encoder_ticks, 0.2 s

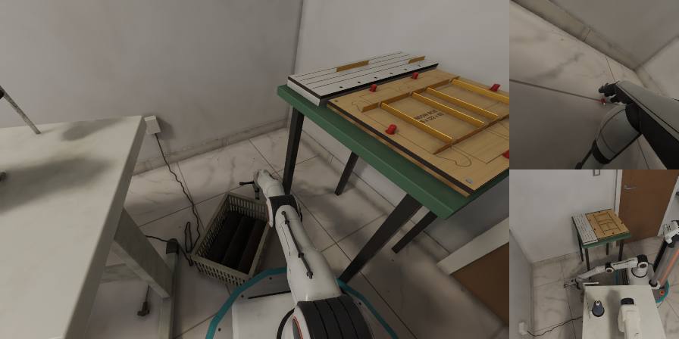R joints 0 101 27 -23 16 19, 891 2 26, 3 -1 -100, 99 -12 3, 136, tips 24 -45 162, 34 181 160, 5 191 166, -21 178 161, -44 141 149. Torso joints 21. Base. Head -8 45. Camera 23 145 1090, 70 -10 -71, -14 -99 0
2049,3197,2354,1790,2233,2268,136,24,-45,162,34,181,160,5,191,166,-21,178,161,-44,141,149,21,0,0,2048,1956,2560

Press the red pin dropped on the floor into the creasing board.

2050,3199,2356,1789,2226,2270,136,24,-45,161,34,181,160,5,190,166,-21,178,161,-46,146,147,21,0,0,2048,1955,2560
